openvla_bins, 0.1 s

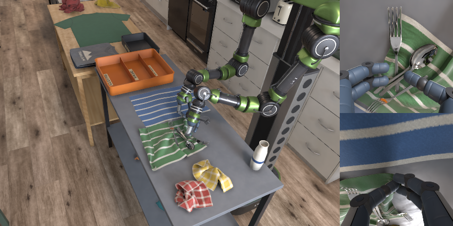R 92 20 1602, 9 92 39, 94 -21 28, 0, tips 0 -3 142, 12 3 144, -12 5 144. L 114 109 1462, -6 75 66, -46 56 -68, 22, tips 0 20 130, 12 -19 131, -12 -19 130. Base. Camera 1083, 5 -75 -65

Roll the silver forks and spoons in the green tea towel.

128 128 128 128 128 128 0 128 128 128 128 128 128 128 128 128 129 128 128 128 127 128 45 128 128 128 128 128 128 128 128 128 128 128 128
